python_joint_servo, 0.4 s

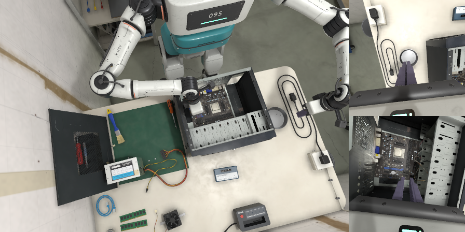R joints 81 43 -94 122 -110 73 -9, 408 -100 855, 19 18 -97, 98 -1 19, 18. L joints 80 49 -73 79 -98 97 28, 540 336 913, 1 -1 -100, 0 -100 1, 2. Torso joints 345. Base. Camera 609 -259 1802, -22 5 -97, 24 97 -1
right.servo_j([1.422, 0.749, -1.635, 2.135, -1.913, 1.278, -0.154])
right.gripper.move(0.018)
left.servo_j([1.388, 0.850, -1.272, 1.371, -1.718, 1.694, 0.496])
left.gripper.move(0.002)
torso.move(0.345)
base.move(0.000, 0.000, 0.000)

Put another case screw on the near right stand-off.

right.servo_j([1.377, 0.898, -1.507, 2.110, -1.688, 1.067, -0.379])
left.servo_j([1.393, 0.899, -1.168, 1.397, -1.542, 1.712, 0.494])
left.gripper.move(0.000)
